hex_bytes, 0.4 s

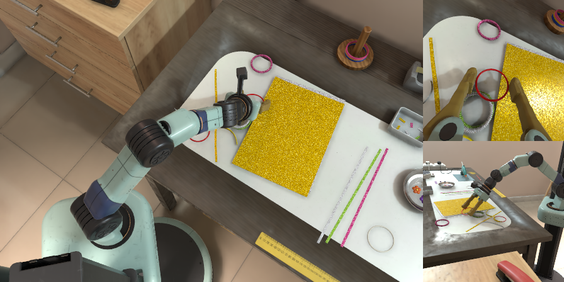R 83 919 523, 34 74 57, 89 -7 -44, 64. Camera 954, -3 92 40, 100 3 0

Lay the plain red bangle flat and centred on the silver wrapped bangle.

7157706818649C5864664
